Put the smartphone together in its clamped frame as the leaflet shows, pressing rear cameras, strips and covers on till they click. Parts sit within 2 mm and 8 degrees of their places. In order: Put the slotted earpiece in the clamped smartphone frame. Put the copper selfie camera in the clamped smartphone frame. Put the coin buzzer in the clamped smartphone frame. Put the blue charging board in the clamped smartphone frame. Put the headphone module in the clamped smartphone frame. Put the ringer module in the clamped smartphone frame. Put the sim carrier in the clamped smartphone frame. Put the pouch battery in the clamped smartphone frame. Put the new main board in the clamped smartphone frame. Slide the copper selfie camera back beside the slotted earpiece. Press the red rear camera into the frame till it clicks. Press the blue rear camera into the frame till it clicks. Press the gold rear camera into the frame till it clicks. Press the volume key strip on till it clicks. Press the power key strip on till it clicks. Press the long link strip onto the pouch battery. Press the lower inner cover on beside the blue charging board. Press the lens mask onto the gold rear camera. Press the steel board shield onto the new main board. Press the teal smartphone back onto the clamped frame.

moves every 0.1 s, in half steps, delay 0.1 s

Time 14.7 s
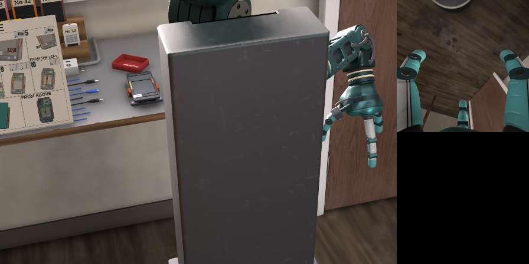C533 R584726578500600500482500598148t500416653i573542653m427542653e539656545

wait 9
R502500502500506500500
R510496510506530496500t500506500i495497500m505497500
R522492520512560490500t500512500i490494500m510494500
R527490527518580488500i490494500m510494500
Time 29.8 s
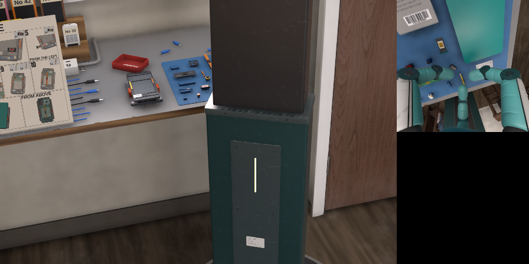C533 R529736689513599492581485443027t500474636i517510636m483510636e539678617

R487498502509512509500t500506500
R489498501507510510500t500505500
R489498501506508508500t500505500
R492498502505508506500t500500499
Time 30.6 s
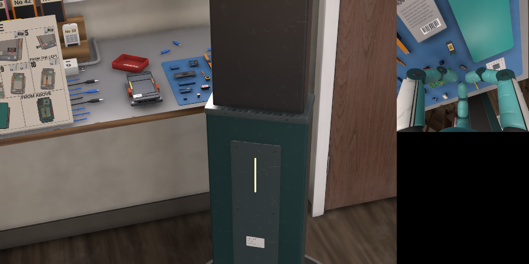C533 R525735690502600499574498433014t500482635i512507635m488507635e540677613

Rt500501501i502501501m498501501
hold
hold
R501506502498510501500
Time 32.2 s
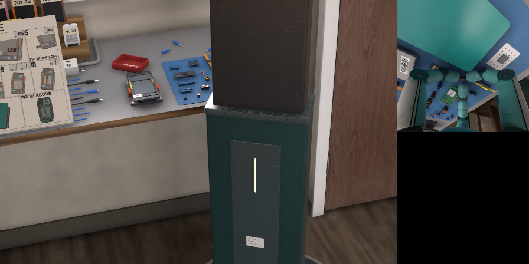C533 R526743692490599490525493403015t500484636i514508636m486508637e540678615

Rt500503500i498499500m503499500
Rt500505500i496498500m504497500
Rt500505500
Rt500505500i496498500m505497500
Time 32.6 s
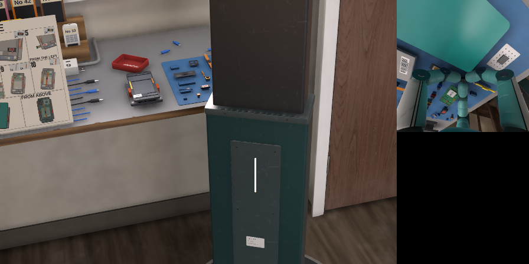C533 R526743692490599491525493403010t500488637i512507636m489507637e540678615

Rt500500499i499500499m501499499
Rt500502498i496498497m504498497
Rt500503497i495497496m505497496
R500498500
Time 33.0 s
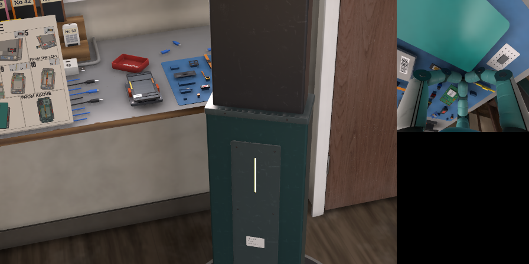C533 R526743692490599491525493403008t500488636i511507637m489506637e540678615

R500496500
R500490500
R500488500
R500486500
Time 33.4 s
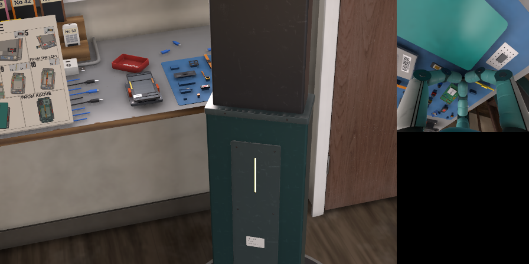C533 R526742692490599491525493403008t500488637i511507637m489506637e540678614

R500488500
hold
R500498500
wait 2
R481496502502494499500i494496495m506497496
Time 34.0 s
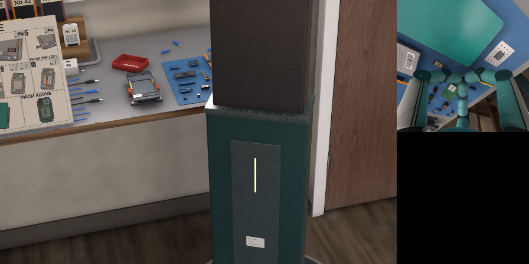C533 R526740691490599490525493403008t500488637i511507637m489506637e540677614

R460492504503486501500t500505497i493496495m507496495
R436490506504476500500
R418490508506470499500
R401492510506466499500i492495494
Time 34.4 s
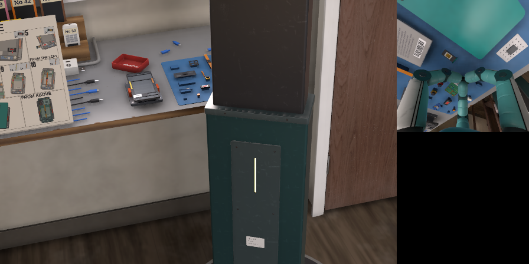C533 R516739693491599492537496407008t500488637i511507637m489506637e541678617

R391492508506462499500
R388492507506462499500
R388492507505460502500
R389492509505460502500
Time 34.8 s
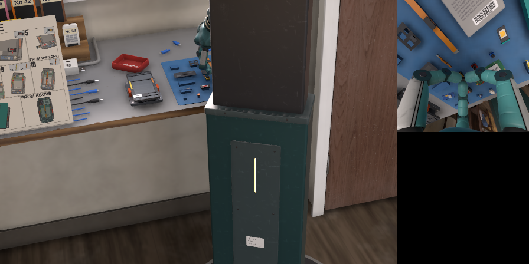C533 R496737694495600494558498418008t500488637i511507637m489506637e539678624

R387492510504460500500
R387492510505460497500
R389492509505460497500
R393494507504460500500
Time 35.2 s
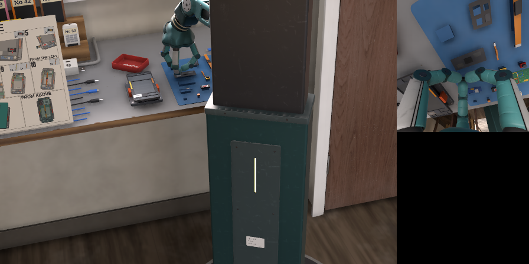C533 R470735697498600498581500441008t500488637i511507637m489506637e526676639

R398492509503464501500
R412492507502468499500
R429494505504474498500
R453502503503482501500
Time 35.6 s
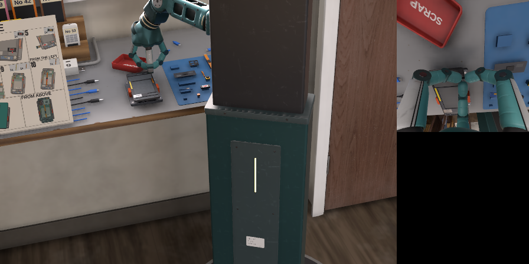C533 R452734698500600499592500462008t500488637i511507637m489506637e516672646

R474508501501490502500
R489508501
hold
hold
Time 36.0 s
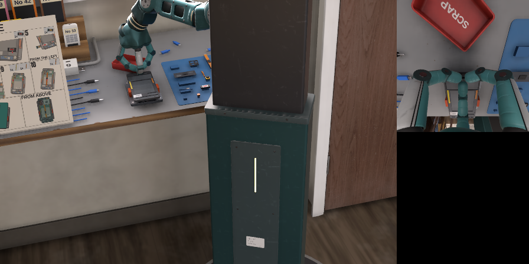C533 R445735699500600500595500470008t500488637i511507637m489506637e510669650

hold
R503506501
R503512501
R502512499
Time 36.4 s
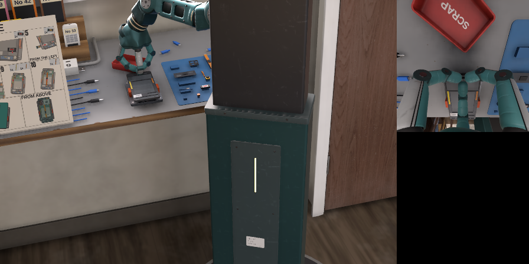C533 R445737699500600500595500470008t500488637i511507637m489506637e510669650

R502506499
R500502500
R497502499
R499502498
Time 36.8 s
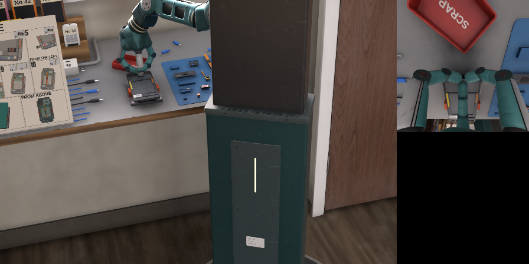C533 R445737699500600500595500470008t500488637i511507637m489506637e510669650

R501502497
R502502499
R503500501
R504500503
R502500504
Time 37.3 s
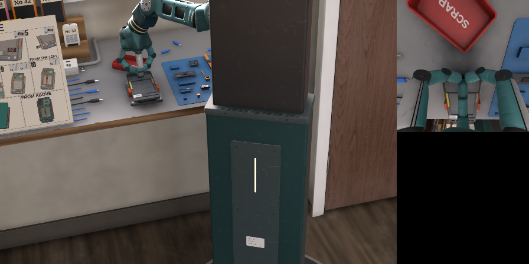C533 R445737699500600500595500470008t500488637i511507637m489506637e510669650

R500500504
R497500504
R496500500
R496500497
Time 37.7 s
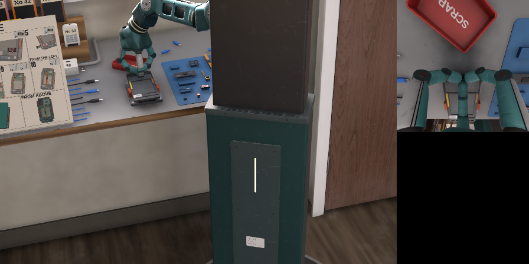C533 R445737699500600500595500470008t500488637i511506637m489506637e510669650

R501500497t500504497i494496495m506497496
R504500498i493495494m507497495
R504502500
R504502503i494496495m506497496
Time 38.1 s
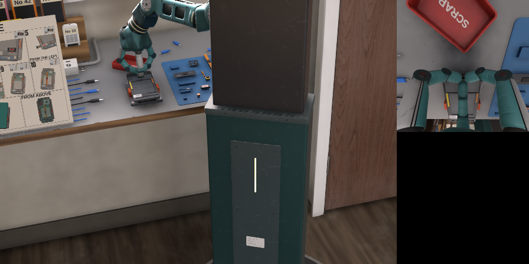C533 R445737699499600500595501470008t500488637i511506637m489506637e511669650

R501502506i494496495
R498502505i493495494m507497495
Rt500505496i493495494m507496495
R499502503t500504498i494496496m506497497
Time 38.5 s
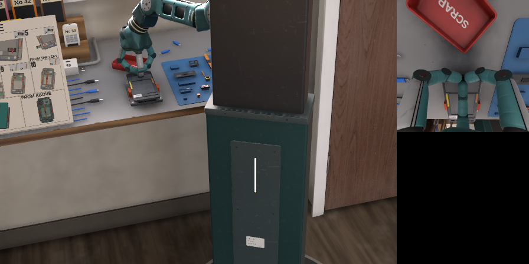C533 R445738699500600500595500470008t500488636i511506636m489506637e510668650

Rt500501499i498499499m502499499
Rt500499500i501500500m499500500
Rt500498500i501501500m499501500
Rt500497500i502501500m498501500
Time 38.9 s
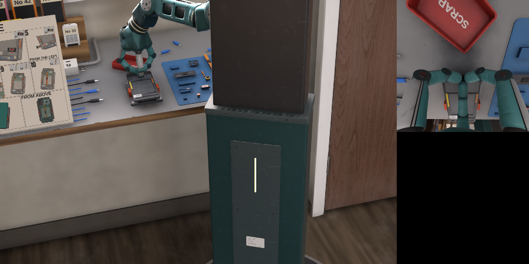C533 R445738699500600500595500470009t500488636i511506636m489507637e510669650

R500502500t500498500
hold
hold
R500496500
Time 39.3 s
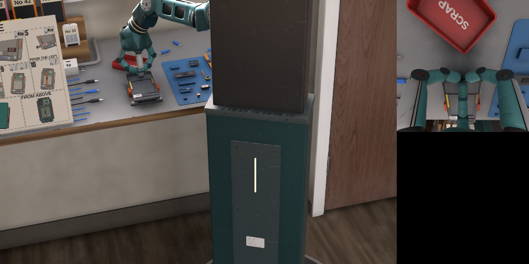C533 R445738699500600500595501470012t500486636i512507636m487507637e510669650

R500486500t500499501
R500476500
R500472500
R500472500
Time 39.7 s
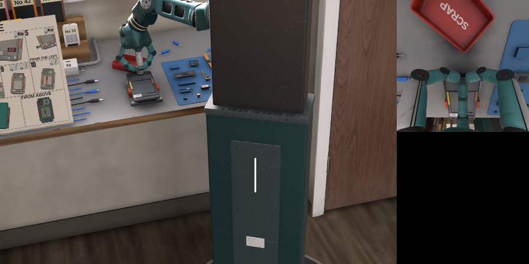C533 R445735699500600500595500470013t500485637i513507636m487507637e511669650

R500480500
hold
hold
hold
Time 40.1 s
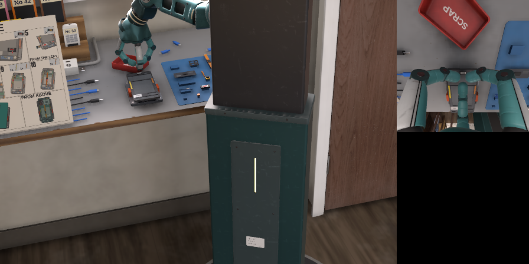C533 R445731699500600500595500470013t500485637i513507636m487507637e511669649

R514500491
R531500481
R551500467500502500500
R564500458500504500500
R576502450499504498500
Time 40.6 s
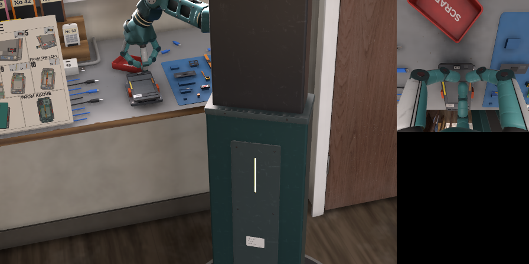C533 R452731694499600500595501469013t500485637i513507636m487507637e520674642

R584502444499504498500
R587500441499504498500
R588500442500504500500
R584502444500504500500
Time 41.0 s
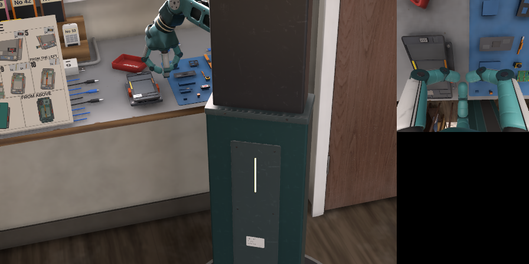C533 R467731684500600500594500466013t500485637i513507636m487507637e531677631

R579502447499504498500
R568502456499504498500
R556502464
R537508476
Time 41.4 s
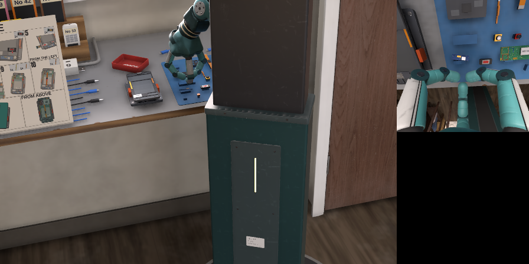C533 R485731672500600500593501463013t500485637i513507636m487507637e547677615

R520514486499502498500
R506512495
hold
hold
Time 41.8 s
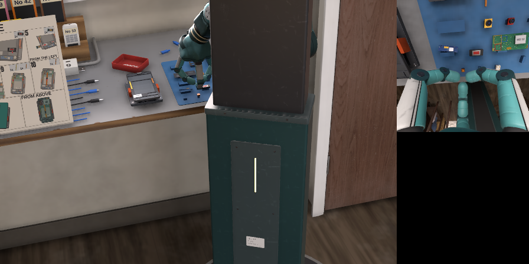C533 R489733669500600500593500463013t500485637i513507636m487507637e549677613

hold
R500514500500492500500
R502528499501484502500
R500532500501484502500
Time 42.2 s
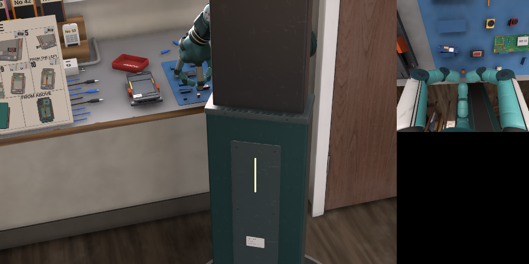C533 R489736669500600500595500468013t500485637i513507636m487507637e548677613

R499528498500488500500
R500520500
R500514500
R500508500
